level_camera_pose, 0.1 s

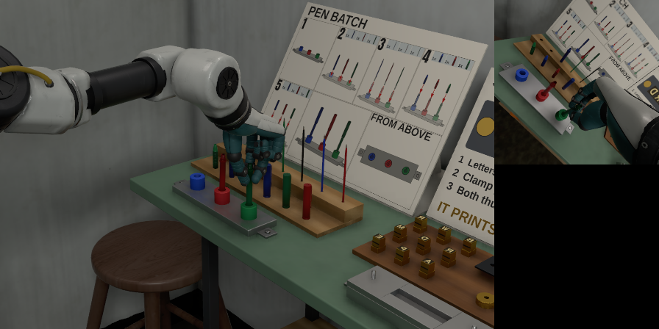R 4 494 1081, 3 100 4, 59 -5 81, 0, tips 16 39 123, 24 55 125, 6 52 124, -10 42 57, -21 40 52. Base. Camera 579, 0 40 92, 100 0 0
R501623520503600504559495581000t500500500i500500500m500500500r500500500l500500500 B500500500

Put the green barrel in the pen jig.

R501619520503600504559495581018t499491501i500509500m501512501r500499504l500499505
